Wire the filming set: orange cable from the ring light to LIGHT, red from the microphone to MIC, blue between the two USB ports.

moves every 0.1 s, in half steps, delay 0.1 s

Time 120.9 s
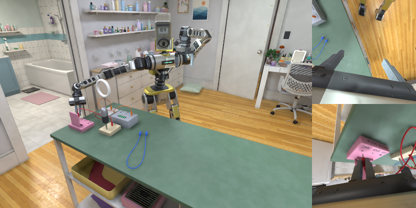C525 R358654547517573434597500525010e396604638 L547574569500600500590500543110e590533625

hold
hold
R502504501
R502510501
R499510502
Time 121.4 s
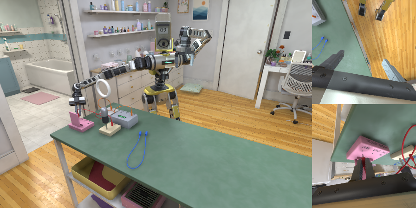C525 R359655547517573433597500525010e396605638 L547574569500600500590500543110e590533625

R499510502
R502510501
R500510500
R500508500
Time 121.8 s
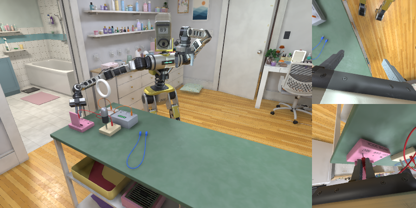C525 R358657547517573433597500525010e396606638 L547574569500600500590500543110e590533625

R500508500
hold
hold
hold
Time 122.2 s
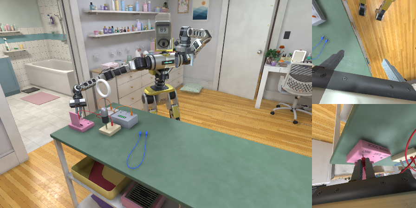C525 R359658547517572433597500525010e396606637 L547574569500600500590500543110e590533625

R499510502
R500516500
R500520500503500499500
R499518502
R499522502
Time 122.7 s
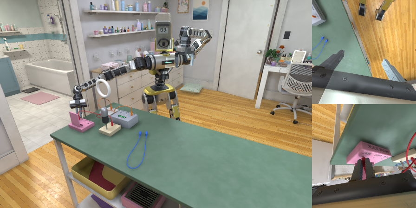C525 R358659547517572433597500525010e397607637 L547574569500600500591500543110e590533625

R499524502
R499526502
hold
hold
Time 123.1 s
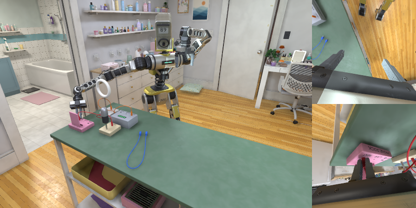C525 R358660547517572432597500525010e397608636 L547574569500600500590500543110e590533625

hold
R500510500
R500502500
R500498500
R500496500
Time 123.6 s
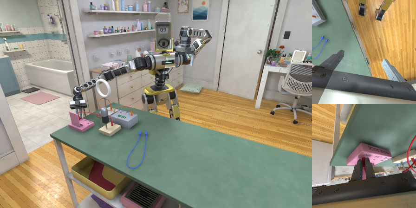C525 R358660547517572433597500525010e397607637 L547575569500600500590500543110e590533625

hold
hold
R499496502500500500522
hold
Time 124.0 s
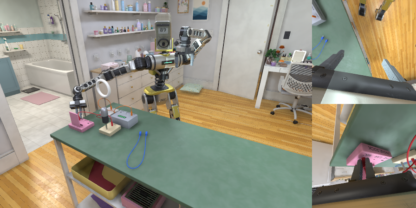C525 R358660547517573434597500525010e396607636 L547574569500600500590500543110e590533625

hold
R502500501
R499492502
R496478505
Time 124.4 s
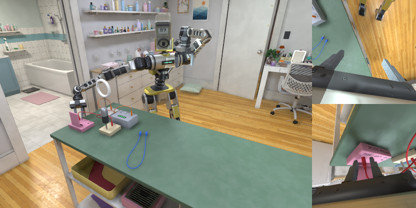C525 R358659547517573434597500525032e396606637 L547574569500600500591500543110e590533625

R495456506503500499500
R495434506505498498500e491468505
R493416501510498498500e487454494
R493406492517498497500e484442472
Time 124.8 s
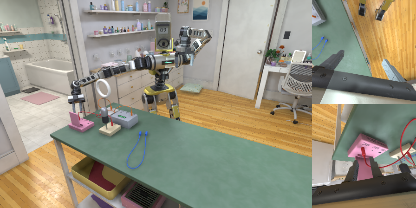C525 R357645549518576437597498525032e394599638 L547574569500600500590500543110e590533625

R494402479521498494500e488438452
R494402471521500494500e490442433
R496404467517500493500
R496402467512500493500
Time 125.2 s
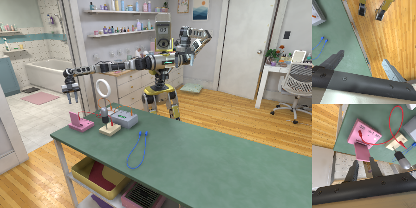C525 R356623543522583449596490525032e392586624 L547574569500600500590500543110e590533625

R496400471505502494500
R496398480497504496500
R497398496487506498500
R500398513478506500500e494492526
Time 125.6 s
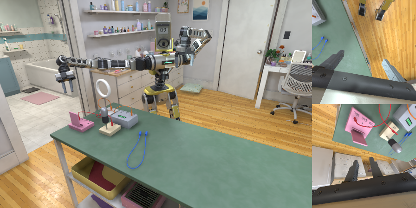C525 R355601539524582447596486523032e393578614 L547575569500600500590500543110e590533625

R501410534475504506500e489506555
R504434551477500511500
R507462554483498512500
R508484544490498511500
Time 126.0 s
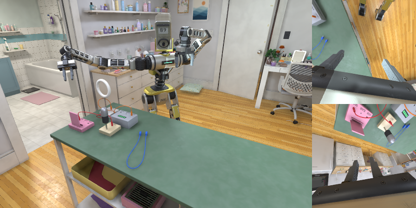C525 R356587547519574436597495523032e392579625 L547574569500600500591500543110e590533625

R507498528495498506500
hold
hold
R500500500
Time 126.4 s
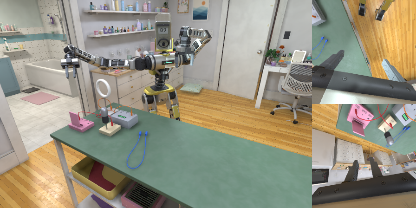C525 R357586552517573433597500524032e392582634 L547574569500600500590500543110e590533625

hold
B499500504
B498500514
B496500529
R501500498 L502500501 B493500543
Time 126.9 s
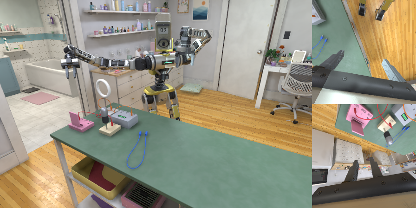C525 R359586550518573434597500526032e392582632 L548574570500600500590500544110e591533626

R504500497 B491500554
L502500501 B489499563
R501500498500498500500 L502500501 B488499569
B488499570
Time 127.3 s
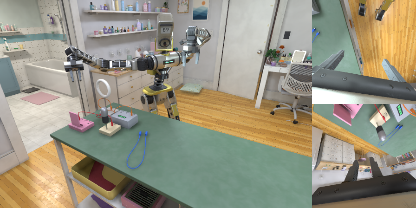C525 R381586527530573438590500544032e399582611 L563575582500600500580500560110e595533649

B489499568
B490499564
B491500556
R499500502 B493500545
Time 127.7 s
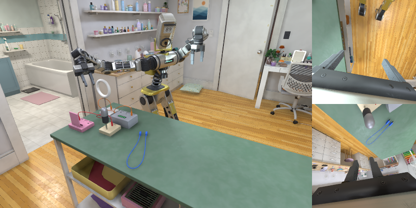C525 R406586509541573445580500560032e407582597 L575574597500600500568500574110e594533665

B495500531
R497500501 L499500497 B497500517
R496500500500502500500 L497500496 B502500505
B510500500
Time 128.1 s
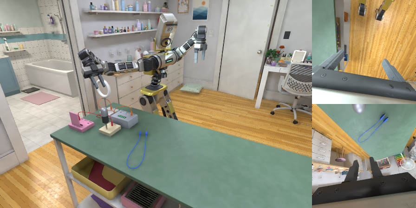C525 R421586501547573450573500568032e413582589 L580574606500600500560500580110e592533676

B519500501
B529500503
B539500504
B547500504
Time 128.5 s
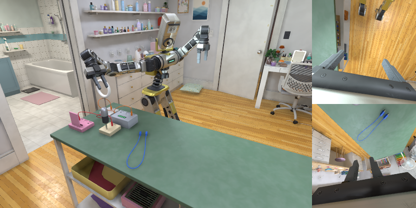C525 R427586497547573449574500568032e419582585 L586574601501600500559500580110e598533671

B554500505
B559500506
B563501506
R500500500 B565501506
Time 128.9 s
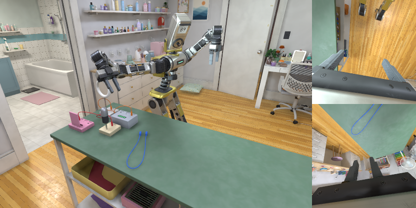C525 R452586479547573450572500569032e446582565 L609574587501600500558500581110e623533655

B566500506
B566500507
B564500506
B560501506
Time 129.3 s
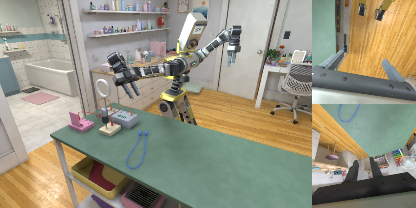C525 R476586463548573451571500570032e465582551 L631574573500600500557500582110e641533643

B554501505
B548500504
B540500504
B531500503
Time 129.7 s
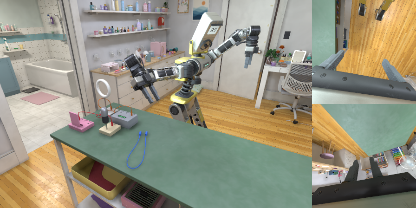C525 R500586448549573452570500571032e487582536 L653575561500600500555500583110e661533631

B522500502
B512500501
hold
hold
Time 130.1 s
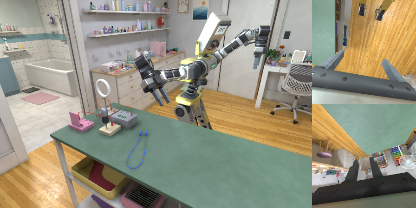C525 R510586442549573452570500572032e496582529 L662575555500600500555500584110e670533626

R497498501503502504500 B500500500
R497498501509504509500
R496496503516506512500
R489496508520506514500
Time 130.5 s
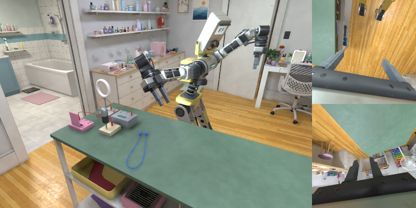C525 R509586442546576454571500571032e496580529 L662574555500600500555500584110e670533626

R485500513523506516500
R484506515526508519500
R481510515528508520500
R476514517529506518500e519456483
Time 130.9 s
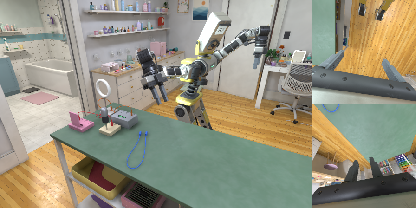C525 R506586445532589468575496566032e500570524 L662574555500600500555500584110e670533626

R471520519530506517500e520456485
R466528519530508517500e521464484
R461540521530510517500e520472487
R456552527528512516500e511486492
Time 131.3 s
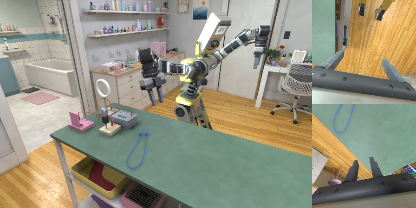C525 R499591449519598489580492560032e505562521 L662574555500600500555500584110e670533626

R454560535526514515500
R455566543526514515500
R459570551528516516500e488504512
R461570557528518516500e487502518
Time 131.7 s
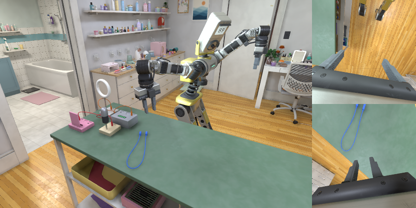C525 R489606457507599508586490549032e503563522 L662574555500600500555500584110e670533626

R465570563527518513500
R470568567527518513500e488500521
R472566571526518515500e489492517
R474564572527518513500
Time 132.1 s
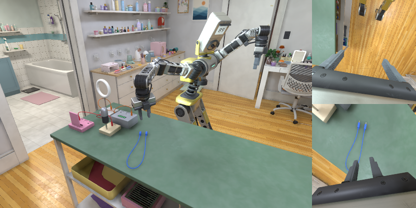C525 R481621472499596528593491534032e500563527 L662574555500600500555500584110e670533626

R476566573526518510500
R478566574525518512500
R479566574525520512500
R480566573526520510500
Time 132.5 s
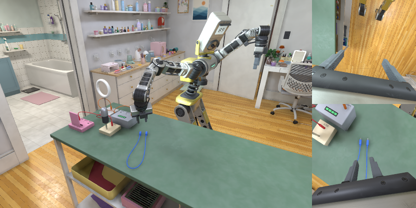C525 R477634486496589545597493521032e499565528 L662574555500600500555500584110e670533626

R484568570527520509500
R484568565527520509500e501544485
R485564557524518505500
R489556546521514503500
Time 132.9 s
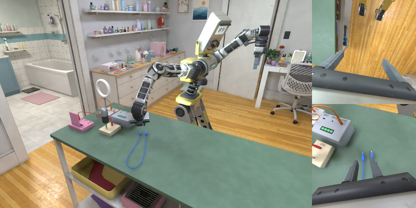C525 R473649502499578563600498505032e499572526 L662574555500600500555500584110e670533626

R495544529516510503500
R497534514510506503500e509542486 Le500500500
R497518505506502501500e504530497
Re502510501
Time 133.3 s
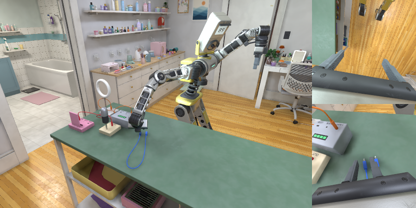C525 R472660509503570572600500496032e500582522 L662574555500600500555500584110e670533626

hold
R500500500
hold
R500502500
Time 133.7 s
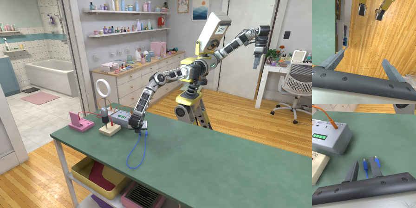C525 R471660509503569573600500496032e500583522 L662574555500600500555500584110e670533626

R497514501497500501500
R495528502
R496534500498500499500
R498534499
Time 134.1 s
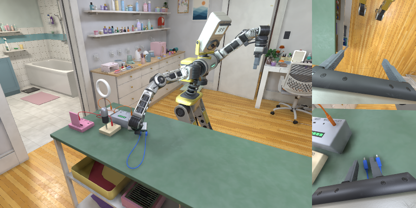C525 R471664510503569572600500496032e501586522 L662574555500600500555500584110e670533626

R499526502
R501516503
R500508500
hold
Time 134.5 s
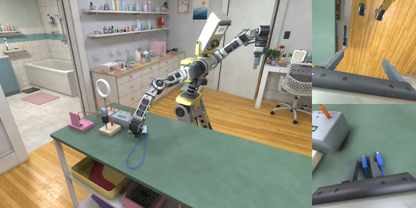C525 R471669510503570572600500496032e500594524 L662574555500600500555500584110e670533626

hold
hold
R500502496
R501502494
hold
